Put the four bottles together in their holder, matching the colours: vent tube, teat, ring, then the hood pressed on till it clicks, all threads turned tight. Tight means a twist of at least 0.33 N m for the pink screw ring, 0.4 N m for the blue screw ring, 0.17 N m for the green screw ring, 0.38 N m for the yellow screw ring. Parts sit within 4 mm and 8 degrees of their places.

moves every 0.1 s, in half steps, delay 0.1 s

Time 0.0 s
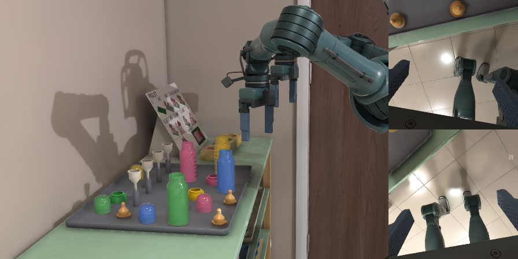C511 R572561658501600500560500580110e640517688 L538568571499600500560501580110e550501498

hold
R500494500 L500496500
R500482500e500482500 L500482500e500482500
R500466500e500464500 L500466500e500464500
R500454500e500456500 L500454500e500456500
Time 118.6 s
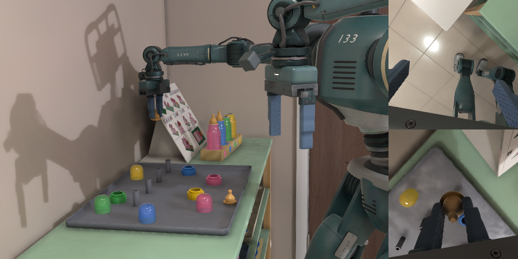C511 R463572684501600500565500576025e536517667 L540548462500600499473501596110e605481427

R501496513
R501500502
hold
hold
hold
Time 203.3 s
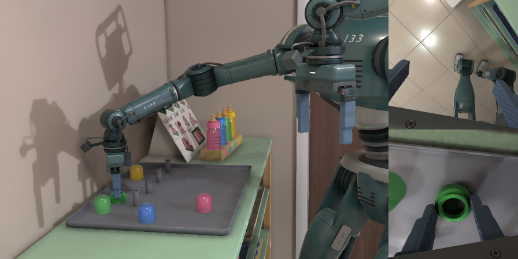C511 R441614593500600500487500599045e504535626 L556549468500600499460501592110e626480444

hold
hold
R501488504
R502464512500502500493
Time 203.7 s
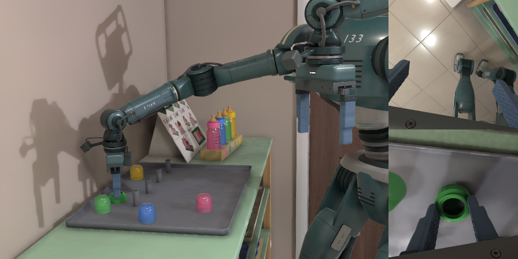C511 R441614593500600500487500599037e504535626 L556549468500600499460501592110e626480444

R507442534500508500504
R514436563500514500500
R520438585500520500500
R521446593500522500500
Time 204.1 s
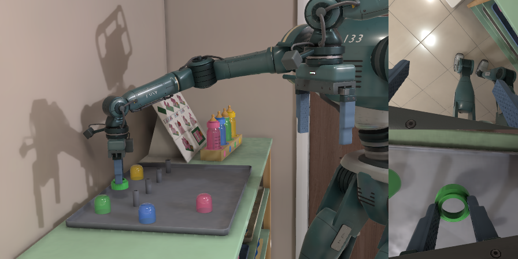C511 R443604601500600500493500600037e505529637 L556549468500600499460501592110e626480444

R522448596499522498500
R522448596499520498500
R522448596500520500500
R522450596500522500500
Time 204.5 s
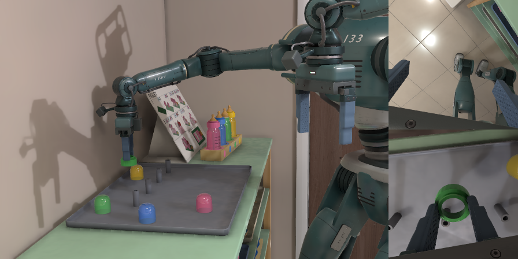C511 R447592622500600500509500600037e513523656 L556549468500600499460501592110e626480443

R522450596500522500500
R521450595499522498500
R522450596499522498500
R521450595500522500500
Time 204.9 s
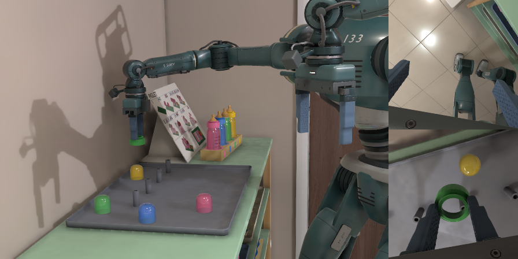C511 R452581643500600500526500597037e522519669 L556549468500600499460501592110e626480443

R522450596502522499500
R522450596502520499500
R522450596500520500500
R521450595500522500500
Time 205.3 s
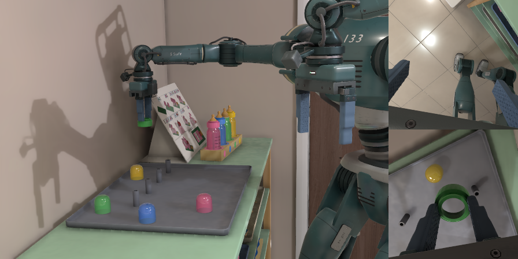C511 R456569664500600500541500591037e530517676 L556549468500600499460501592110e626480444

R522450596502522499500
R522452596502522499500
R521460593500522500500
R519470589500520500500
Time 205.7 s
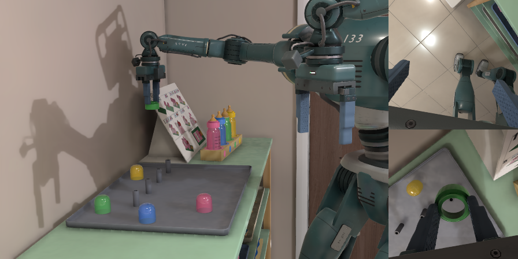C511 R461558685500600500556500583037e535516680 L556549468500600499460501592110e626480444

R517486573502516499500
R509506546502510499500
R503514520
R500510506
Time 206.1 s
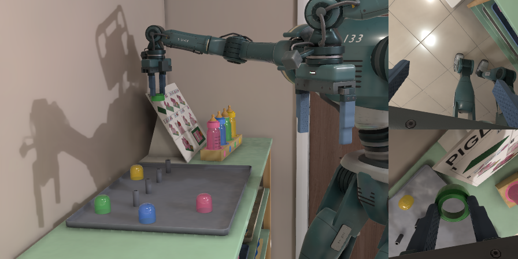C511 R464555701500600500565500576037e535515680 L556549469500600499460501592110e626480444

hold
hold
B500500499
B499499491
B499498476
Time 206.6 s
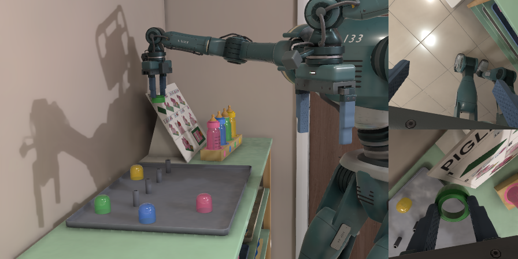C511 R464556702500600500565500576037e535515680 L556549469500600499460501592110e626480443

B498496460
B497495447
B497494438
B497494434
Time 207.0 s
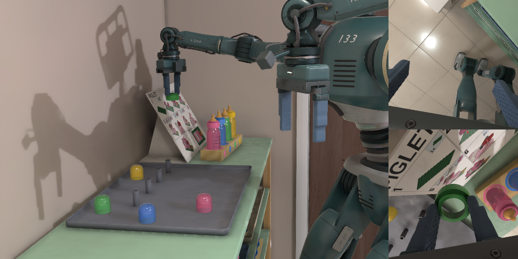C511 R480556719500600500573500568037e548515690 L545549477500600499470501595110e612480445

B497494433
B497495438
B497495448
B498496462
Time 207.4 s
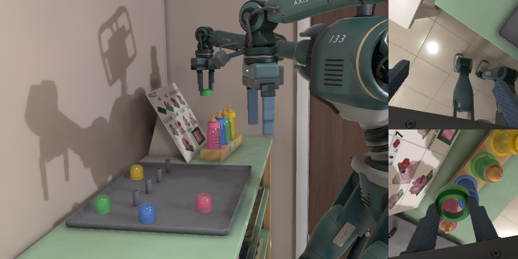C511 R513556746500600500585500552037e574515703 L529548496500600499490501599110e588480450

B499498478
hold
hold
hold
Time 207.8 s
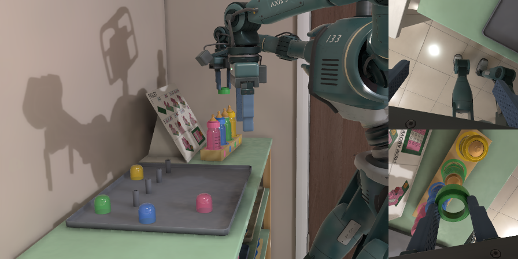C511 R527556754500600500589500545037e584515707 L524548504500600499498501600110e579480454

hold
hold
hold
R502520499
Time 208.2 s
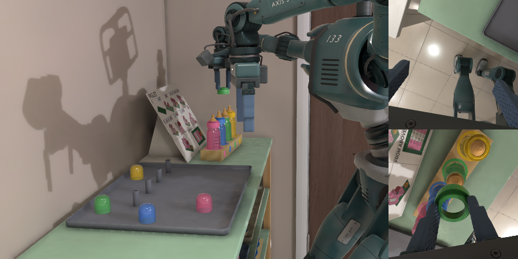C511 R526556754500600500589500546037e584515707 L524549503500600499497501600110e579480454

R502542499
R504562500
R504572499
R504568500
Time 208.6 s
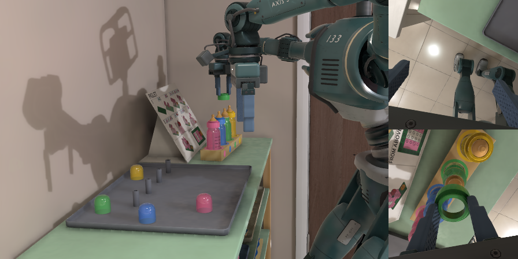C511 R527564753500600500589500546037e586517707 L524549503500600499497501600110e579480454

R502558499
R500546500
R500534500
R500524500
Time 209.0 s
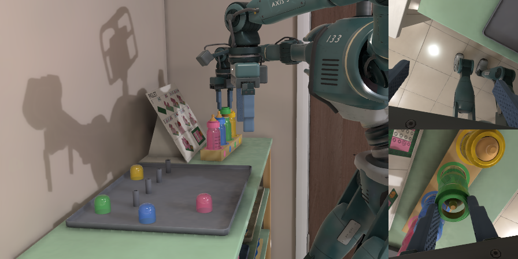C511 R528578753500600500589500546037e587519708 L524549503500600499497501600110e579480454

R500516500
R498508501
hold
hold
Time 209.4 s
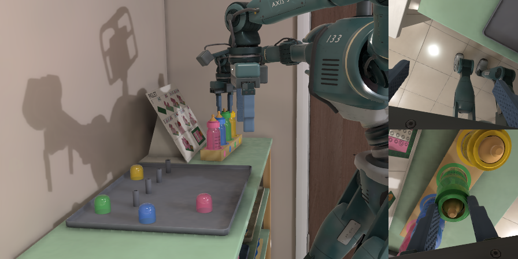C511 R527581753500600500589500546037e587519708 L524549503500600499497501600110e579480454

hold
R501498502
R501492502
R499492498
hold
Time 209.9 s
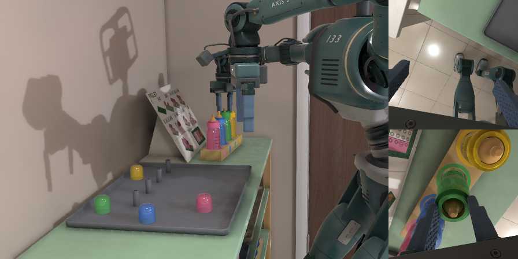C511 R527580754500600500589500546037e587519708 L524549503500600499497501600110e579480454

R499506498
R502512499
R502510499
hold
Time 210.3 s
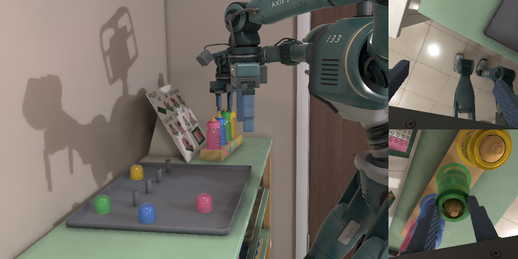C511 R527581753500600500589500546037e587520708 L524549503500600499497501600110e579480454

hold
hold
R500508500500500500490
R500516500500508500500
R498514501500546500500
